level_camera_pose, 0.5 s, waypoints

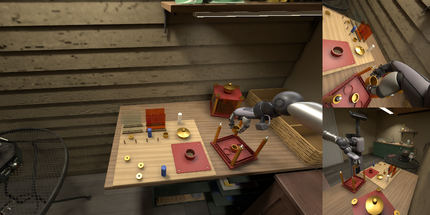R 299 420 410, 0 100 -1, -49 1 87, 20, tips 12 22 105, 21 53 106, 5 56 105, -9 36 47. Base. Camera 593, 0 61 79, 100 0 0
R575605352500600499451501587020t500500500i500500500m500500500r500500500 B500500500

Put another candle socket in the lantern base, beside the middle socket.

R576606353500600499451501587005t502518495i498490497m500493497
